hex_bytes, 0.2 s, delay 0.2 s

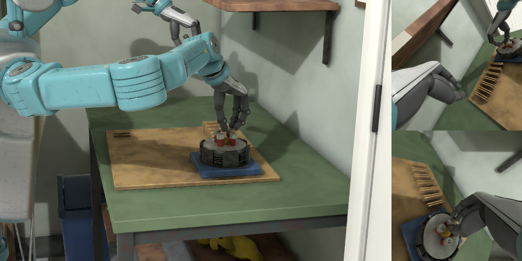R 87 446 1514, -1 100 0, 79 1 62, 17, tips 12 29 124, 24 61 125, 6 61 125. L -15 326 1813, 17 98 -5, -95 17 27, 1, tips 16 -35 124, 16 -59 125, 7 -43 74. Base. Camera 561, 0 29 96, 100 -1 0

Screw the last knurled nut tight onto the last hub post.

7FB8028167EC7F64E9D4F800800800800800800800800800800800800800800800FC4800800800800800800800800800800800800
